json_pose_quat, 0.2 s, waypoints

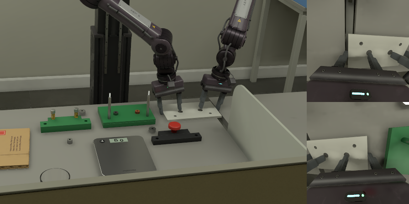R 360 143 21, 0 19 -98, 0 -98 -19, 61. L 358 301 21, 0 -19 -98, 0 -98 19, 61. Base. Camera 1963 -413 917, -85 26 -46, 26 96 7
{"right": {"position": [0.360, 0.143, 0.021], "rotation": [0.094, -0.996, 0.001, -0.001], "gripper": 0.061}, "left": {"position": [0.358, 0.301, 0.021], "rotation": [0.094, 0.996, 0.002, -0.001], "gripper": 0.061}, "base": [0.000, 0.000, 0.000]}

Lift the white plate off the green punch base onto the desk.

{"right": {"position": [0.359, 0.149, 0.021], "rotation": [0.104, -0.995, 0.002, -0.001], "gripper": 0.060}, "left": {"position": [0.358, 0.294, 0.021], "rotation": [0.105, 0.995, -0.001, -0.001], "gripper": 0.060}}
